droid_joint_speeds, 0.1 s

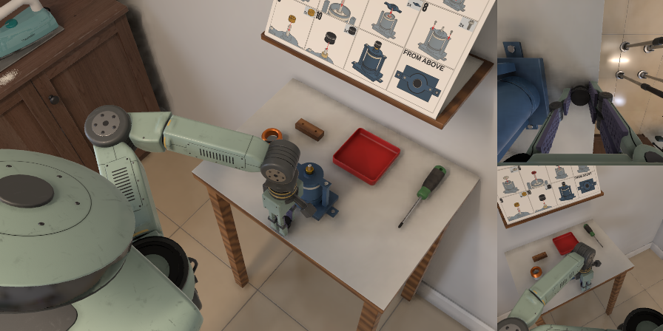R joints -69 102 86 135 79 84 23, 563 0 19, 0 0 -100, -100 0 0, 29. Torso joints 598. Base. Camera 140 -396 1064, 38 45 -81, 66 -74 -10

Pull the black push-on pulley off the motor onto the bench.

[0.00, 0.00, 0.00, 0.00, 0.00, 0.00, 0.00, 0.64, 0.000, 0.000, 0.000, 0.00]
